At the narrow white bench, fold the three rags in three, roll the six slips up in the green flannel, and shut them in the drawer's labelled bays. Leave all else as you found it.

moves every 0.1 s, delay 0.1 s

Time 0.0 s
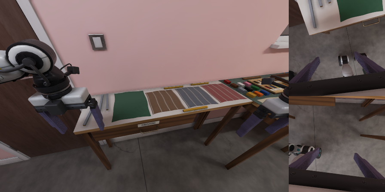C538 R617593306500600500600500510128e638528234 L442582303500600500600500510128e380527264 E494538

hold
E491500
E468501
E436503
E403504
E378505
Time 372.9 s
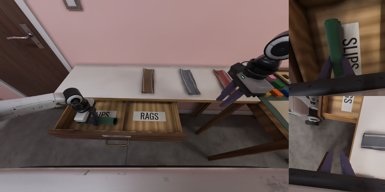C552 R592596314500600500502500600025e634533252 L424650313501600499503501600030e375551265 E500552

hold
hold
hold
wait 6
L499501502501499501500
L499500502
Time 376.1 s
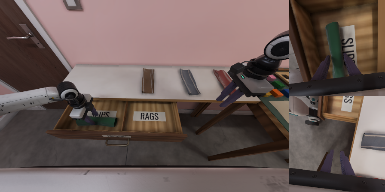C552 R592596314500600500502500600025e634533252 L424639314500600500503500600050e373547264 E500552

L507472501
L508473501
L508473501
L508473501
L508475500
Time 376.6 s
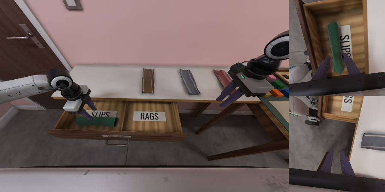C552 R592596314500600500502500600025e634533252 L427623314500600500503500600050e373543264 E500552

L505485500
Le500496501
hold
hold
L513491506500500500490
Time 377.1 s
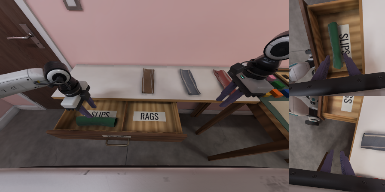C552 R592596314500600500502500600025e634533252 L429618314500600500503500600050e373541265 E500552

L526483512
L531480515
L531480514
L530480513
L531482513
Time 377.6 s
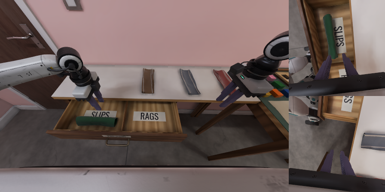C552 R592596314500600500502500600025e634533252 L445608321500600500503500600040e383539279 E500552

L536488518e527493527
L541496522
L543499523
L543499523
L543499523
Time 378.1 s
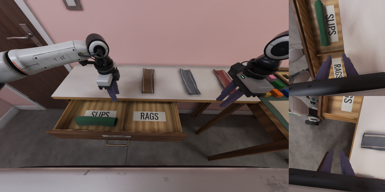C552 R592596314500600500502500600025e634533252 L464604331500600499503501600040e398537291 E500552

L543499523
L542499523
L542500523
L541505519
L539510515
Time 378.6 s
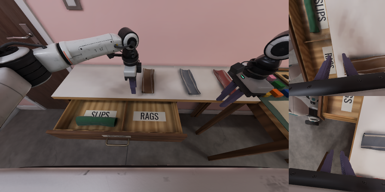C552 R592596314500600500502500600025e634533252 L490604344500600499502501600040e428537303 E500552

L538513514
L535513513
L522508508
hold
hold
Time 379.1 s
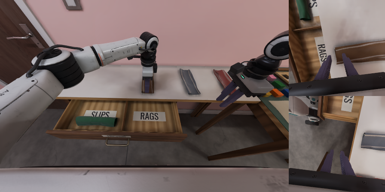C552 R592596314500600500502500600025e634533252 L504609349500600499502501600040e445539303 E500552

hold
L501505501502500500495
L501511503503500500500
L501513503504500500500
L501512503504500499500
